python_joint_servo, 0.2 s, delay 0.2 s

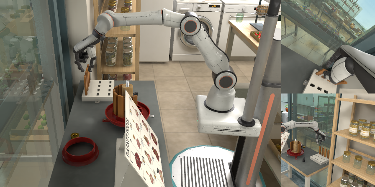R joints -2 31 65 -13 58 -20, 809 50 197, -4 -1 -100, 99 9 -4, 7, tips 21 46 176, 22 86 178, 9 62 105, -14 57 94, -31 55 84. Torso joints 390. Base. Camera 389 1469 870, 7 -87 -49, -99 -10 2
arm.servo_j([-0.030, 0.535, 1.132, -0.230, 1.015, -0.353])
arm.gripper.move(0.007)
arm.move_thumb(0.021, 0.046, 0.176)
arm.move_index(0.022, 0.086, 0.178)
arm.move_middle(0.009, 0.062, 0.105)
arm.move_ring(-0.014, 0.057, 0.094)
arm.move_little(-0.031, 0.055, 0.084)
torso.move(0.390)
base.move(0.000, 0.000, 0.000)

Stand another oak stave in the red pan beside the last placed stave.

arm.servo_j([0.002, 0.582, 1.109, -0.165, 0.993, -0.447])
arm.move_thumb(0.021, 0.047, 0.177)
arm.move_middle(0.009, 0.062, 0.106)
arm.move_ring(-0.014, 0.056, 0.093)
arm.move_little(-0.030, 0.055, 0.084)
